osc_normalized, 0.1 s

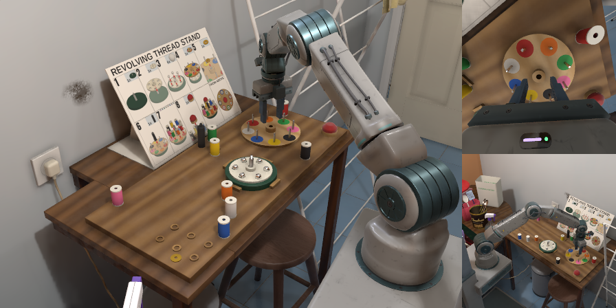R 548 -432 855, -1 0 -100, -51 -86 1, 46. Camera -14 781 1580, 42 -73 -54, -86 -50 0

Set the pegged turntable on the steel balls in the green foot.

[0.006, -0.004, -0.050, 0.000, 0.000, 0.000, 0.16]
